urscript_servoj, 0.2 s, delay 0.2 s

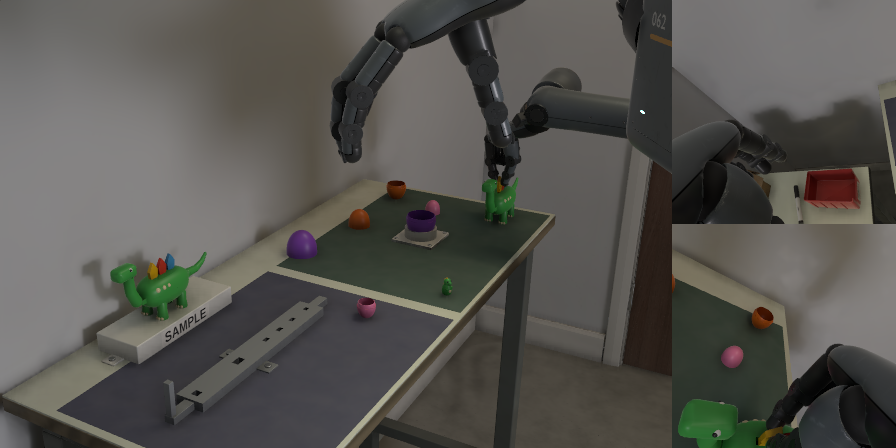R joints -49 15 42 119 28 -55 25, 134 -649 92, 1 0 -100, 50 -86 1, 0, tips 16 36 123, 24 53 125, 6 44 69, -13 41 61. L joints -50 107 74 134 90 -70 53, 468 276 456, 0 0 -100, -100 0 0, 96, tips 17 13 122, 29 -106 123, 6 -107 125, -18 -107 121. Torso joints 736. Base. Camera 585 879 631, -7 -92 -38, -100 8 0
servoj([-0.8554, 0.2575, 0.7321, 2.0825, 0.4944, -0.9613, 0.4429]) # right
rq_move(255) # right
set_thumb([0.016, 0.036, 0.123]) # right
set_index([0.024, 0.053, 0.125]) # right
set_middle([0.006, 0.044, 0.069]) # right
set_ring([-0.013, 0.041, 0.061]) # right
servoj([-0.8767, 1.8712, 1.2916, 2.3423, 1.5703, -1.2253, 0.9258]) # left
rq_move(0) # left
set_thumb([0.017, 0.013, 0.122]) # left
set_index([0.029, -0.106, 0.123]) # left
set_middle([0.006, -0.107, 0.125]) # left
set_ring([-0.018, -0.107, 0.121]) # left
set_torso([0.736])
set_base([0.000, 0.000, 0.0000])

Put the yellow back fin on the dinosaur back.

servoj([-0.8566, 0.2519, 0.7296, 2.0834, 0.4910, -0.9570, 0.4416]) # right
set_thumb([0.017, 0.041, 0.122]) # right
set_index([0.024, 0.047, 0.123]) # right
set_base([0.000, 0.000, 0.0002])
